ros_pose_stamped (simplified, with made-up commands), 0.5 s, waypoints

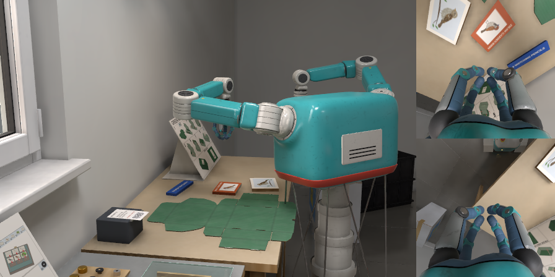R 451 -196 971, 0 0 -100, 70 71 0, 12, tips 0 -13 123, 13 0 123, 0 13 123, -13 0 123. L 452 213 961, -2 0 -100, -70 71 1, 12, tips 0 13 123, 12 0 123, 0 -12 123, -12 0 123. Base. Camera -1351 1319 1410, 85 -49 -21, -50 -87 -1
right_pose: {position: {x: 0.4509, y: -0.1962, z: 0.9713}, orientation: {x: 0.379, y: 0.926, z: 0.000, w: 0.001}}
right_gripper: {position: 0.0122}
right_thumb: {thumb_x: 0.0000, thumb_y: -0.0127, thumb_z: 0.1233}
right_index: {index_x: 0.0129, index_y: 0.0000, index_z: 0.1228}
right_middle: {middle_x: 0.0000, middle_y: 0.0129, middle_z: 0.1231}
right_ring: {ring_x: -0.0129, ring_y: 0.0000, ring_z: 0.1229}
left_pose: {position: {x: 0.4522, y: 0.2128, z: 0.9614}, orientation: {x: 0.381, y: -0.924, z: -0.002, w: 0.008}}
left_gripper: {position: 0.0116}
left_thumb: {thumb_x: 0.0000, thumb_y: 0.0128, thumb_z: 0.1233}
left_index: {index_x: 0.0123, index_y: 0.0000, index_z: 0.1231}
left_middle: {middle_x: 0.0000, middle_y: -0.0122, middle_z: 0.1230}
left_ring: {ring_x: -0.0123, ring_y: 0.0000, ring_z: 0.1231}
base: {forward: 0.0000, left: 0.0000, turn_left: 0.000}

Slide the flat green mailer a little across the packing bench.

right_pose: {position: {x: 0.4484, y: -0.1989, z: 0.9722}, orientation: {x: 0.379, y: 0.925, z: 0.002, w: 0.002}}
right_thumb: {thumb_x: 0.0000, thumb_y: -0.0132, thumb_z: 0.1231}
right_index: {index_x: 0.0130, index_y: 0.0000, index_z: 0.1228}
right_middle: {middle_x: 0.0000, middle_y: 0.0123, middle_z: 0.1228}
right_ring: {ring_x: -0.0130, ring_y: 0.0000, ring_z: 0.1228}
left_pose: {position: {x: 0.4499, y: 0.2104, z: 0.9633}, orientation: {x: 0.383, y: -0.924, z: -0.004, w: 0.007}}
left_gripper: {position: 0.0119}
left_thumb: {thumb_x: 0.0000, thumb_y: 0.0129, thumb_z: 0.1233}
left_index: {index_x: 0.0129, index_y: 0.0000, index_z: 0.1235}
left_middle: {middle_x: 0.0000, middle_y: -0.0125, middle_z: 0.1231}
left_ring: {ring_x: -0.0129, ring_y: 0.0000, ring_z: 0.1235}
base: {forward: -0.1028, left: -0.0134, turn_left: 0.125}
